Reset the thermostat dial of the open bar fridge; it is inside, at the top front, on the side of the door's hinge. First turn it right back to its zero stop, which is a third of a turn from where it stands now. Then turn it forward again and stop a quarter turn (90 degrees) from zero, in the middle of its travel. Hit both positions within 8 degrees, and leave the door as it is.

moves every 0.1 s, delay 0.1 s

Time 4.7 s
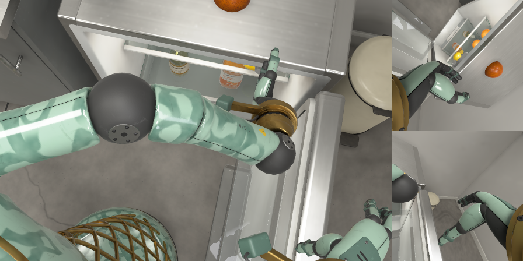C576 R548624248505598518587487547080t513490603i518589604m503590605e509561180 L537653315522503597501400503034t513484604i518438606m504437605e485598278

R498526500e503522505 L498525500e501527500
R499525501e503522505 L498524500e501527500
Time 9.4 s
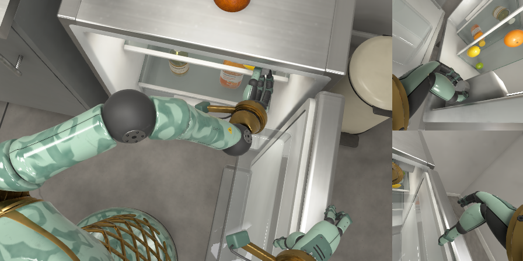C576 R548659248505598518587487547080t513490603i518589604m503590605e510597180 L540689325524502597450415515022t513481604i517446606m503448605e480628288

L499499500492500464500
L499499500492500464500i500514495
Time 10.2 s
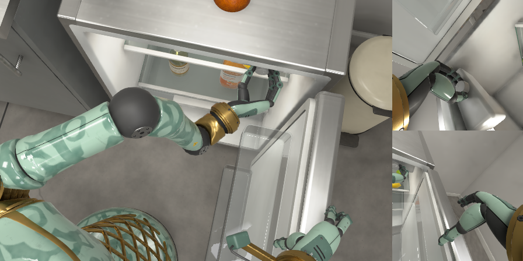C576 R548659248505598518587487547080t513490603i518589604m503590605e509597180 L540688325526499597404509526022t511481604i518447605m504448606e483640286

L498499500494500473500e503526493
L498500500495500479500
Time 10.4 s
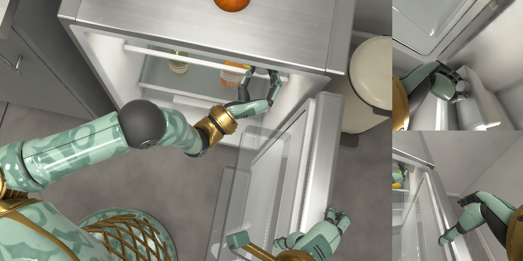C576 R548659248505598518587487547080t513490603i518589604m503590605e509597180 L540688325526499597407527525022t512481604i518447605m504448606e484643285

L498500500496500484500
L498500500498500489500
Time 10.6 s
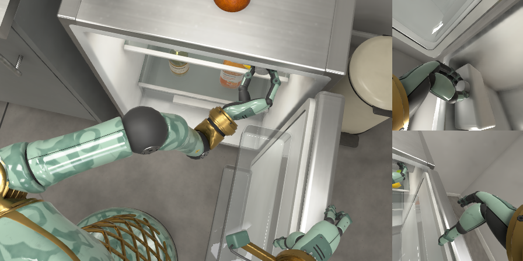C576 R548659248505598518587487547080t513490603i518589604m503590605e509597180 L540688325525498597413543524022t513481604i518447605m504448605e484648285

L498501500498500493500e501511496
L498500500499500496500
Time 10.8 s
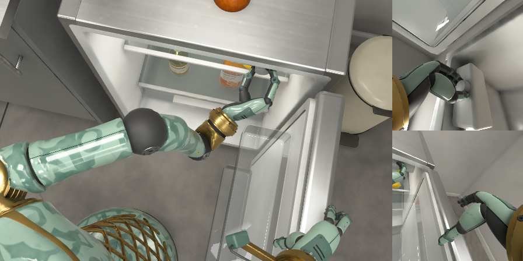C576 R548659248505598518587487547080t513490603i518589604m503590605e509597180 L540688325525497597417551523022t513481604i518447605m504448605e484650285

hold
hold
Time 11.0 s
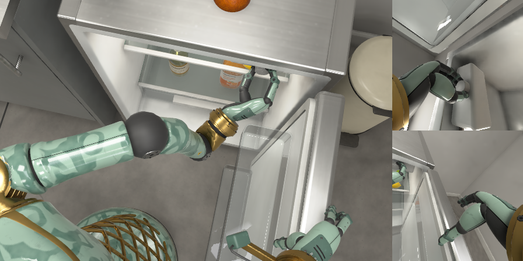C576 R548659248505598518587487547080t513490603i518589604m503590605e509596180 L540688325525497597419554523022t513481604i518447605m504448606e484651284

L499500500501500508500
L499500500503500517500
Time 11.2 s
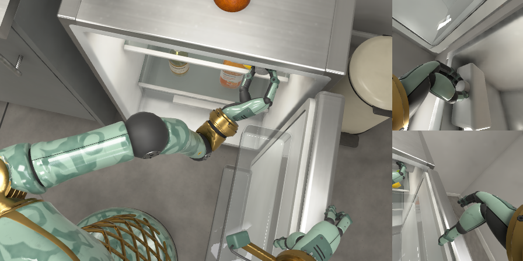C576 R548659248505598518587487547080t513490603i518589604m503590605e509596180 L540688325525497597418553523022t513481604i518447605m504448606e484650284

L499501500506500527500
L499501500508500535500
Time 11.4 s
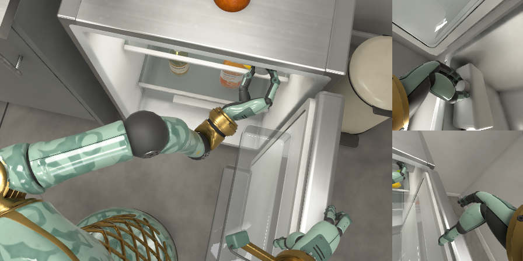C576 R548659248505598518587487547080t513490603i518589604m503590605e509596180 L540688325526498597413543524022t514481604i518446605m504448605e485647283

L499502500509499540500t500481495e499468493
L498502500509499540500e496470497
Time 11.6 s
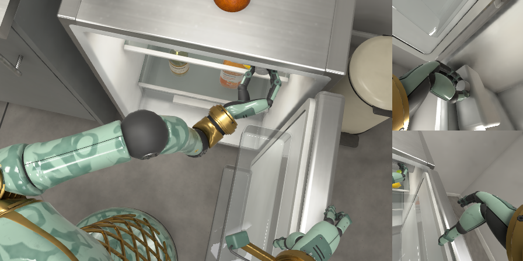C576 R548659248505598518587487547080t513490603i518589604m503590605e510596180 L540688325526499597405518526021t515481604i518446605m504449605e485641281

L498501501508500540500e493473503
L498501501508500540500e492479506
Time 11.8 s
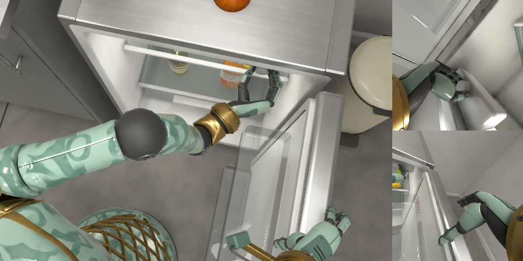C576 R548659248504598518587487547080t513490603i518589604m503590605e510596180 L540689325526500597406479525021t514481604i518446605m504448605e483631281

L497501501508500540500e494486505
L497501501508500539500e497493502
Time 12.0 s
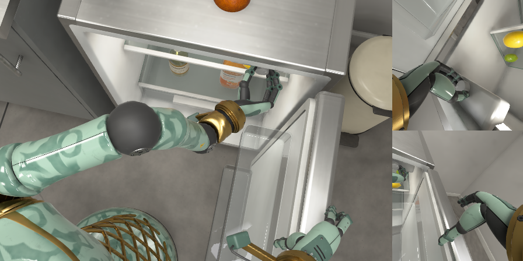C576 R548659248504598518587487547080t513490603i518589604m503590605e509597180 L540689325525501597413457523022t513481604i518447605m504448605e483628282

L498500500507500533500e500500500
L498500500506500526500e502505500
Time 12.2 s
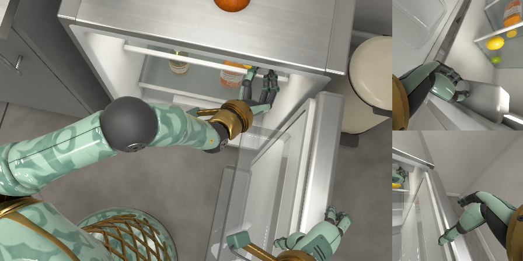C576 R548659248504598518587487547080t513490603i518589604m503590605e509597180 L540689325525502597434427519022t514481604i518447605m504448605e482626282

L498500500504500519500e502508504
L498500500502500512500
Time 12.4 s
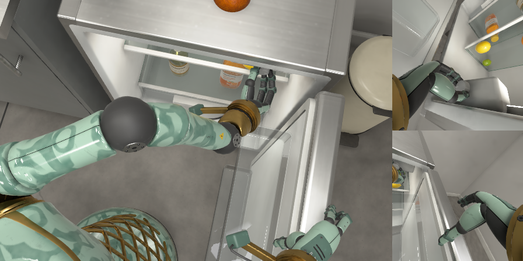C576 R548659249505598518587487547080t513490603i518589604m503590605e509596180 L540689325524503597448416516022t514481604i518446605m504448605e482627282

L497500500501500506500t500481495m500506497
L498500500501500502500
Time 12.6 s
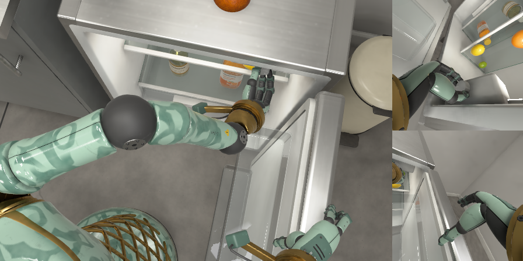C576 R548659249505598518587487547080t513490603i518589604m503590605e509597180 L540689325524504597454412515022t514481604i518447605m504448605e482627282

hold
hold
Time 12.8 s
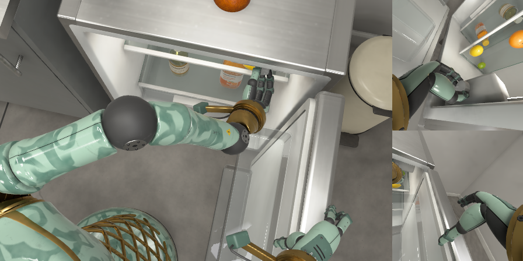C576 R548659248505598518587487547080t513490603i518589604m503590605e509597180 L540689325524504597455412514022t513482604i518447605m503448605e482627282

Lt500486497i499510497m500505498
L497500499t500495499i500503499m500502499
